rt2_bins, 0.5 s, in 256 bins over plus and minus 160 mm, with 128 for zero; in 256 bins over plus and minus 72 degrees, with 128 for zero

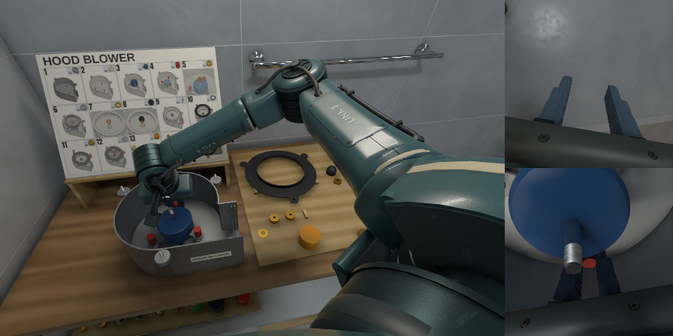R 535 -155 850, 31 -16 -94, 48 88 1, 17. L -144 375 396, -42 -10 -90, -75 59 29, 41. Base. Head -40 40. Camera 94 -54 1313, 59 -49 -64, -64 -77 0

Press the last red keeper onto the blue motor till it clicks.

0 128 128 124 128 128 128 235 128 128 128 128 128 128 160 128 128 128 128 128
